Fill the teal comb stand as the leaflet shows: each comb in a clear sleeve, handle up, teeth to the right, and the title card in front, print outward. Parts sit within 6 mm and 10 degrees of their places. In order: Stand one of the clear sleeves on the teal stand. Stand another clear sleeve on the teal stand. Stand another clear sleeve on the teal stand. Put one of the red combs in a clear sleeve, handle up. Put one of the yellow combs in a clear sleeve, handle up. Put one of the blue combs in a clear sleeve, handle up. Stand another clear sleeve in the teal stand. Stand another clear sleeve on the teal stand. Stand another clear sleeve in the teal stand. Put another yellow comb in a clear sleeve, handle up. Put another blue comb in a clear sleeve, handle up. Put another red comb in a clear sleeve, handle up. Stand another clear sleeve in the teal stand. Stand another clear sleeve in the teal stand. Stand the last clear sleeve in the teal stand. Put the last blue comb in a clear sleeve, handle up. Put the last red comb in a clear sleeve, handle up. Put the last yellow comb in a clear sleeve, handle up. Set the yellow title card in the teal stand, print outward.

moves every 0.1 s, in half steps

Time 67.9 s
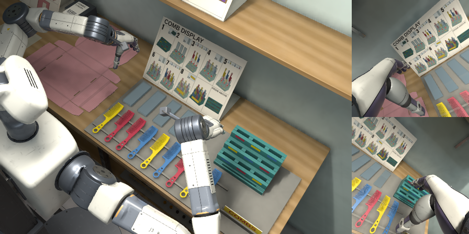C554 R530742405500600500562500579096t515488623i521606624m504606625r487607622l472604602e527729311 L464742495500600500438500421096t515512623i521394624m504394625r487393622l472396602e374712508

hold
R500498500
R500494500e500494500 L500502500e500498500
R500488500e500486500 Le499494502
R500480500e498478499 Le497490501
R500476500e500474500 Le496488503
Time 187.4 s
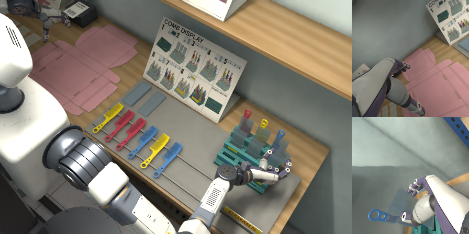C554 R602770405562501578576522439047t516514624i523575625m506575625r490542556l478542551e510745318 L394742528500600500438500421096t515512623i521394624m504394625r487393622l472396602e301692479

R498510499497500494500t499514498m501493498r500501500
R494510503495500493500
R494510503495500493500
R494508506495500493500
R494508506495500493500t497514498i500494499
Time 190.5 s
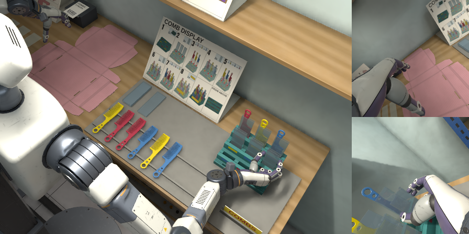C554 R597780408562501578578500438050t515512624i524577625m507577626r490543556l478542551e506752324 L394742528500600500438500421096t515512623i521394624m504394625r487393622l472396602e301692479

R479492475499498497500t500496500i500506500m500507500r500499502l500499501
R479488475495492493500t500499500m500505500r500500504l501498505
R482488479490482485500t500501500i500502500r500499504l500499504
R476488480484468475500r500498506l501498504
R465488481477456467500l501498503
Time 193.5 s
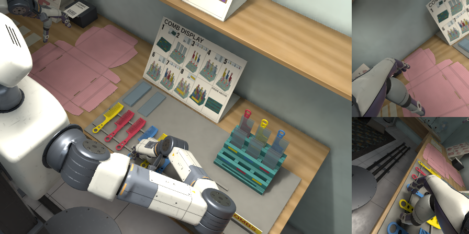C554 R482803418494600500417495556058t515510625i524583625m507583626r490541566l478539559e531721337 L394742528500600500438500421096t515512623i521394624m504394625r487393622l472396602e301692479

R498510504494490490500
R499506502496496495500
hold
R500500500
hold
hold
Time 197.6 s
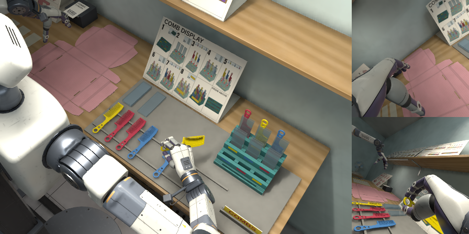C554 R504766412455549574498416555018t516528624i523562625m506561625r489543556l478542551e521710305 L394742528500600500438500421096t515512623i521394624m504394625r487393622l472396602e301692479

R599402490548548558500
R601406493548550558500
R599410497548550558500
R598416500548548558500e495526504
R595422506548548558500
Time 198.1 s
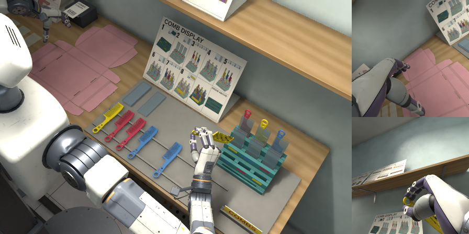C554 R529742412479498598554416510018t516528624i523562625m506561625r489543556l478542551e519711304 L394742528500600500438500421096t515512623i521394624m504394625r487393622l472396602e301692479

R591432513548550558500t500516496
R586442517548550558500
R579454522548550558500
R570466526547548557500
R555480529542544552500
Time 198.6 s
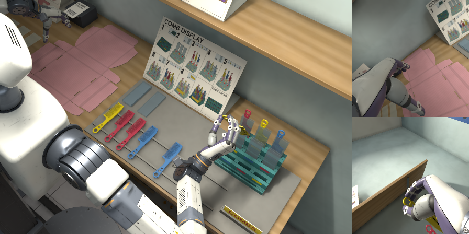C554 R551728416528462588578456456018t515528625i523561625m506561625r489543556l478542551e515730309 L394742528500600500438500421096t515512623i521394624m504394625r487393622l472396602e301692479

R543490530539538546500
R529500527530530537500
R517504523523522528500e480562562
R509504516515516519500
R506502510509510512500
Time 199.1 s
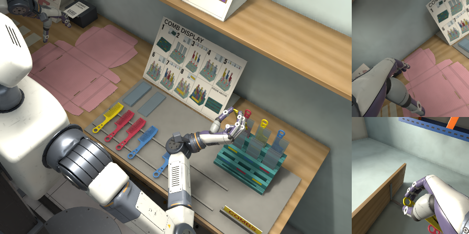C554 R557728421556456571574487434018t515528625i523561625m506561625r489543556l478542551e509749324 L394742528500600500438500421096t515512623i521394624m504394625r487393622l472396602e301692479

hold
hold
hold
R496504498
R495508497
R496510495
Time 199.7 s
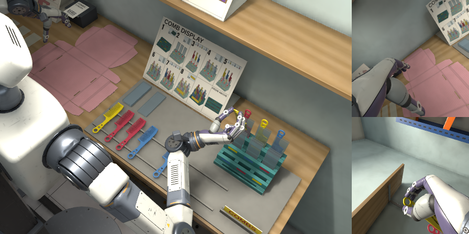C554 R557729421557456570573489433018t515528625i523561625m506561625r489543556l478542551e508750326 L394742528500600500438500421096t515512623i521394624m504394625r487393622l472396602e301692479

R496510495
R496512495
R496514498
R498514499
R498514499
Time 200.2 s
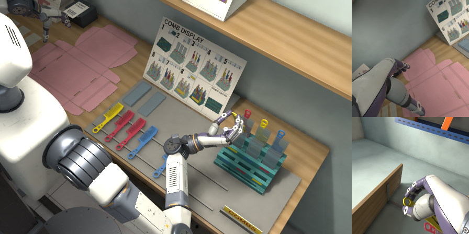C554 R556732420557456570573489433018t515528625i523561625m506561625r489543556l478542551e507751325 L394742528500600500438500421096t515512623i521394624m504394625r487393622l472396602e301692479

R502512501497500501500
R503510504496500503500
hold
hold
R500500500499500502500
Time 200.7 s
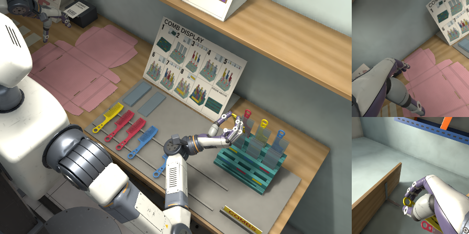C554 R557734421557458570573489433018t515528625i523561625m506561625r489543556l478542551e507752325 L394742528500600500438500421096t515512623i521394624m504394625r487393622l472396602e301692479

Rt502517495i499492498
hold
hold
hold
hold
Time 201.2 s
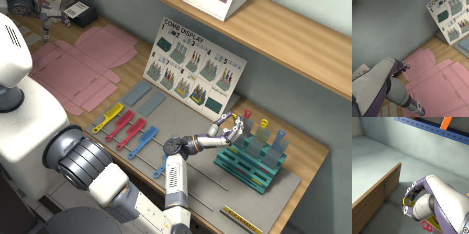C554 R557734421558459570574489433018t515528624i524561626m506561625r489543556l478542551e507751325 L394742528500600500438500421096t515512623i521394624m504394625r487393622l472396602e301692479

R515496515488500509500
R528492529477500517500
R536494538471500525500
R537502541468500526500e526486519
R535518540468498526500
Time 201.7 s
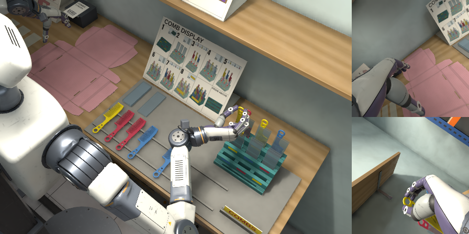C554 R564734428562483576575488435018t516529624i524562626m506561625r489543556l478542551e510750328 L394742528500600500438500421096t515512623i521394624m504394625r487393622l472396602e301692479

R534528534472498521500
R523548521483500514500
R509562509
R502574501
R500578500
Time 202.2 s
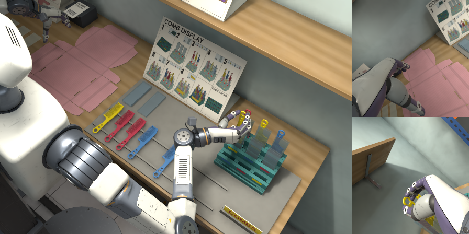C554 R568748432563496577577487437018t516529624i524562626m506561625r489543556l478542551e510751331 L394742528500600500438500421096t515512623i521394624m504394625r487393622l472396602e301692479

R500578500499500502500e485516506
R500572500
R502556501
R500542500
R500522500
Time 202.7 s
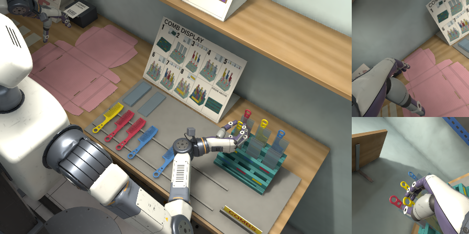C554 R568763432563496578577488437018t516529624i524562626m506561625r489543556l478542551e507755333 L394742528500600500438500421096t515512623i521394624m504394625r487393622l472396602e301692479

hold
hold
R500504500500500500500t500512497i499493498m499494498
Rt500504499i500498499m500498499
Rt500499500i500501500m500501500
R501502498t500497500i500503500m500503500
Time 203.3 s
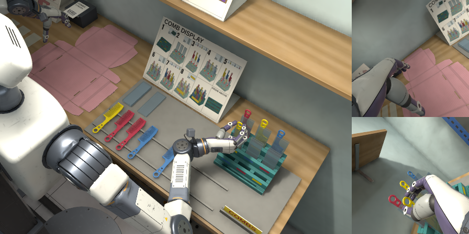C554 R568763432563496578577488437020t516527625i524563626m506562625r489543556l478542551e506755333 L394742528500600500438500421096t515512623i521394624m504394625r487393622l472396602e301692479

R497500496t500495500i499505500m500505500
R493498492t499487499i500515499m500514499r500500503l501498503
R485492481t499491500i500512500m500512500r500499504l500499503
R479488471499498497500t499496500r500498507l501498506
R479488471495490493500i500501500l500499503
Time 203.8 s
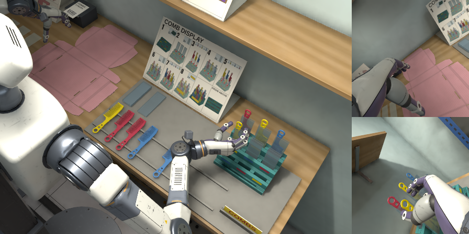C554 R565762429563496578577487437045t515516624i524577626m506576625r490541560l478540554e506754329 L394742528500600500438500421096t515512623i521394624m504394625r487393622l472396602e301692479

R481490476488480484500r500500503l501498503
R479490475479468475500r500500502l501499503
R471490470472458467500r500500502
R457494466467448460500e542396427
R445500463465442456500r500500501
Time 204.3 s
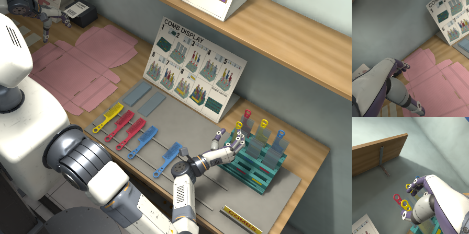C554 R557760423538500592585460465044t515517625i524576626m506576625r490541565l479539559e512739314 L394742528500600500438500421096t515512623i521394624m504394625r487393622l472396602e301692479

R436506463462438452500
R427514467460436451500
R420520471460436451500l500500501
R415528472460436451500
R413532476462438452500
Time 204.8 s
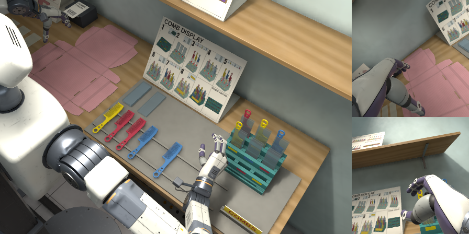C554 R538765415492527596564427525044t515517625i524576626m506576625r490541566l479539560e519716305 L394742528500600500438500421096t515512623i521394624m504394625r487393622l472396602e301692479

R411538479462438452500
R409542483462438452500
R410546485460436451500
R412550491459436453500
R415552493461438454500
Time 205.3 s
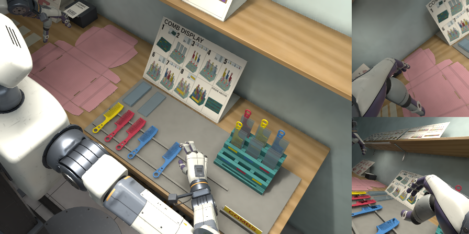C554 R515777409466564569508429570044t515517625i524576626m506576625r490541566l479539560e522706305 L394742528500600500438500421096t515512623i521394624m504394625r487393622l472396602e301692479

R425552496465442456500
R435550499468446458500
R446548503471450461500
R453544507472454464500
R462544507472456464500
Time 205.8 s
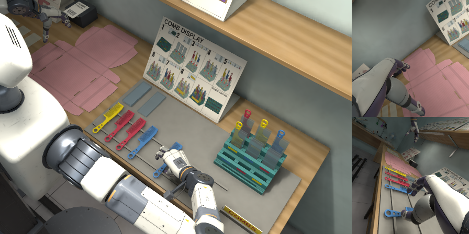C554 R499790407470589533454456577044t515517625i524576626m506576625r490541566l479539560e524710310 L394742528500600500438500421096t515512623i521394624m504394625r487393622l472396602e301692479

R467546507472454464500
R473546508471456466500
R480544507472458467500
R489538508477466472500
R496530507481472476500
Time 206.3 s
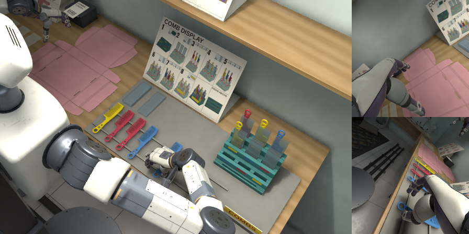C554 R494801408490599504421489561044t515517625i524576626m506576625r490541566l479539560e529717323 L394742528500600500438500421096t515512623i521394624m504394625r487393622l472396602e301692479

R499520506488482484500
R501512503492488489500
hold
hold
hold
